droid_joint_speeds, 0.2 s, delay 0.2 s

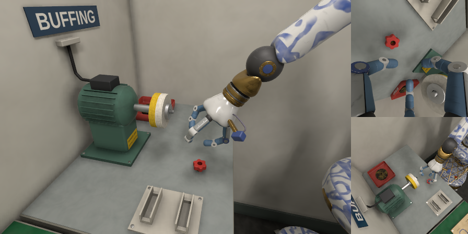R joints 0 18 3 117 0 12 -1, 591 24 104, 55 3 -84, 84 5 55, 54, tips 0 -35 136, 31 18 137, -30 18 136. Torso joints 449. Base. Camera 535 461 427, 21 -83 -51, -97 -25 0

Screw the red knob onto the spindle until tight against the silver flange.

[-0.07, 0.30, -0.02, -0.56, -0.04, 0.90, 0.06, 0.62, 0.000, 0.000, 0.000, 0.000, 0.000, 0.000, 0.000, 0.000, 0.000, 0.000, 0.000, 0.000, 0.00]
